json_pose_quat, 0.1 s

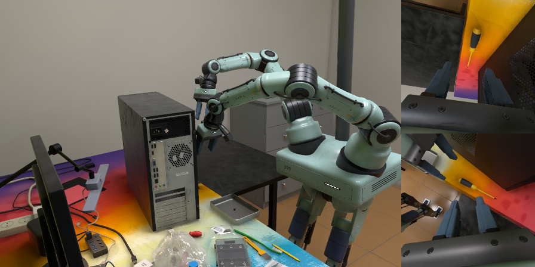R 286 -411 275, 42 27 -87, 63 -77 7, 30. L 354 -296 178, 1 -45 -89, 100 2 0, 56. Camera 1009 738 618, -50 -81 -29, -84 54 -4
{"right": {"position": [0.286, -0.411, 0.275], "rotation": [0.053, -0.907, -0.335, -0.252], "gripper": 0.030}, "left": {"position": [0.354, -0.296, 0.178], "rotation": [0.167, 0.681, 0.694, -0.163], "gripper": 0.056}}

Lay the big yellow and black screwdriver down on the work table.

{"done": true}
